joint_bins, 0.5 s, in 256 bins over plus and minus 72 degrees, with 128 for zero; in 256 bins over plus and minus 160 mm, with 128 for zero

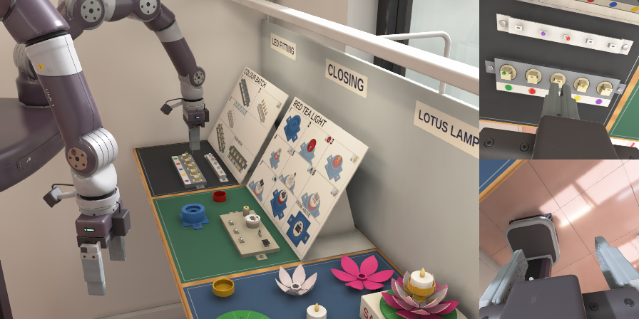R joints 16 16 44 101 0 18 -16, 367 -278 160, 1 -1 -100, 0 -100 1, 94. L joints 48 49 29 75 0 29 -24, 356 513 87, -1 -1 -100, 40 -91 0, 4. Torso joints 805. Base. Camera 704 -1041 700, -12 91 -39, 99 13 -2

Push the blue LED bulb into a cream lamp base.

128 128 128 128 128 128 128 255 128 134 128 124 128 126 128 0 128 128 128 128
